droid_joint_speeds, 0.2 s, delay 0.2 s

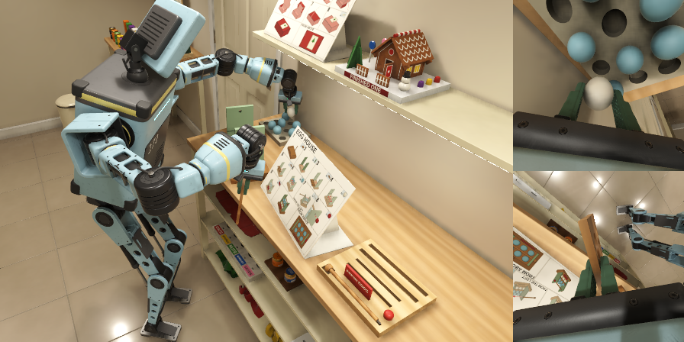R joints 113 46 -88 100 106 -95 -38, 457 -215 217, -14 11 -98, -99 -7 13, 9. L joints 112 54 -117 55 85 -70 -95, 566 610 101, 9 33 -94, -98 18 -3, 42. Torso joints 480. Base. Camera 630 -1192 999, -11 81 -58, 99 14 1

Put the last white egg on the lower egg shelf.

[-0.01, 0.00, -0.01, -0.01, 0.00, 0.01, -0.01, 1.00, 0.16, 0.10, 0.07, 0.86, 0.08, -0.29, 1.15, 0.65, 0.003, 0.000, 0.000, 0.00]
